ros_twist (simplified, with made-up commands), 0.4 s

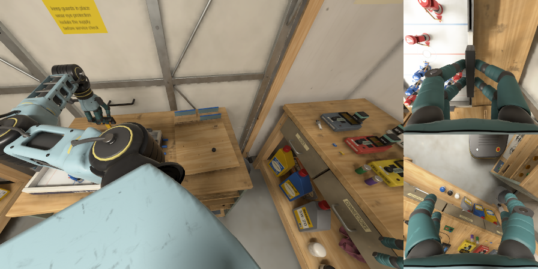R 357 -201 290, 0 0 -100, 0 100 0, 112, tips 19 -66 131, 19 66 131, -19 66 131, -19 -66 131. L -2 725 150, 0 0 -100, 56 83 0, 7, tips 19 11 130, 19 -12 130, -19 -12 130, -19 11 130. Base. Head 53 50. Camera 96 64 602, 38 52 -77, 80 -60 0

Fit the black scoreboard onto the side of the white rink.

right_twist: {linear: {x: 0.000, y: 0.001, z: 0.000}, angular: {x: 0.00, y: 0.00, z: 0.00}}
right_gripper: {position: 0.112}
right_thumb: {thumb_x: 0.000, thumb_y: 0.000, thumb_z: 0.000}
right_index: {index_x: 0.000, index_y: 0.000, index_z: 0.000}
right_middle: {middle_x: 0.000, middle_y: 0.000, middle_z: 0.000}
right_ring: {ring_x: 0.000, ring_y: 0.000, ring_z: 0.000}
left_twist: {linear: {x: 0.002, y: -0.001, z: -0.031}, angular: {x: 0.00, y: 0.00, z: 0.00}}
left_gripper: {position: 0.000}
left_thumb: {thumb_x: 0.000, thumb_y: 0.000, thumb_z: 0.000}
left_index: {index_x: 0.000, index_y: 0.000, index_z: 0.000}
left_middle: {middle_x: 0.000, middle_y: 0.000, middle_z: 0.000}
left_ring: {ring_x: 0.000, ring_y: 0.000, ring_z: 0.000}
cmd_vel: {linear: {x: 0.000, y: 0.000}, angular: {z: 0.000}}
head: {pan: 0.00, tilt: 0.00}
